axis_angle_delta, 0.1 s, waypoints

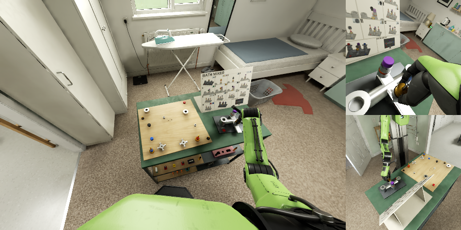R 603 -401 86, 9 8 -99, 65 -76 0, 11, tips 8 28 125, 20 65 126, 6 44 76, -10 40 67. Base. Camera 124 5 734, 60 5 -80, 9 -100 0

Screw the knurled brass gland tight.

position: 0.0 0.1 0.1; rotation: -0.04 -0.70 0.71 0.2; gripper: 0.0; thumb: 0.9 1.0 -0.2; index: -0.4 -0.7 -0.2; middle: 0.0 0.0 0.0; ring: 0.0 0.0 -0.1
base: 0.0 0.0 0.0
